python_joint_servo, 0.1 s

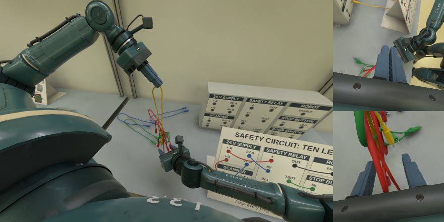R joints 64 -2 -108 95 7 -42 72, 344 243 93, 36 76 -54, 90 -44 -1, 45. L joints 72 90 -43 120 126 -80 -29, 362 288 407, 28 -59 -76, -90 -43 0, 2. Torso joints 498. Base. Head 37 40. Camera 97 51 586, 61 46 -64, 61 -80 0
right.servo_j([1.118, -0.033, -1.886, 1.663, 0.130, -0.727, 1.251])
right.gripper.move(0.045)
left.servo_j([1.264, 1.576, -0.754, 2.087, 2.193, -1.391, -0.509])
left.gripper.move(0.002)
torso.move(0.498)
base.move(0.000, 0.000, 0.000)
head.move(0.650, 0.699)

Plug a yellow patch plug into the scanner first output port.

right.servo_j([1.123, -0.033, -1.888, 1.666, 0.131, -0.728, 1.255])
left.servo_j([1.265, 1.574, -0.752, 2.085, 2.194, -1.393, -0.507])
left.gripper.move(0.000)
head.move(0.649, 0.699)
